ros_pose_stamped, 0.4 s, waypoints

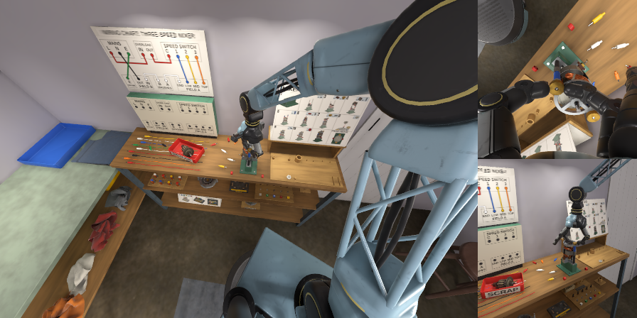R 465 459 187, 0 0 -100, 43 90 0, 20, tips 0 -24 158, 30 113 166, 0 20 160, -30 112 167. Camera 14 242 806, 50 31 -81, 53 -85 0
pose: {position: {x: 0.4648, y: 0.4589, z: 0.1875}, orientation: {x: -0.219, y: -0.976, z: 0.000, w: 0.002}}
gripper: {position: 0.0203}
thumb: {thumb_x: 0.0000, thumb_y: -0.0237, thumb_z: 0.1581}
index: {index_x: 0.0303, index_y: 0.1128, index_z: 0.1665}
middle: {middle_x: 0.0000, middle_y: 0.0199, middle_z: 0.1601}
ring: {ring_x: -0.0303, ring_y: 0.1118, ring_z: 0.1666}

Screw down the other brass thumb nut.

pose: {position: {x: 0.4640, y: 0.4595, z: 0.1869}, orientation: {x: 0.109, y: -0.994, z: 0.001, w: 0.003}}
gripper: {position: 0.0267}
thumb: {thumb_x: 0.0000, thumb_y: -0.0276, thumb_z: 0.1581}
index: {index_x: 0.0303, index_y: 0.1104, index_z: 0.1682}
middle: {middle_x: 0.0000, middle_y: 0.0240, middle_z: 0.1602}
ring: {ring_x: -0.0303, ring_y: 0.1102, ring_z: 0.1675}
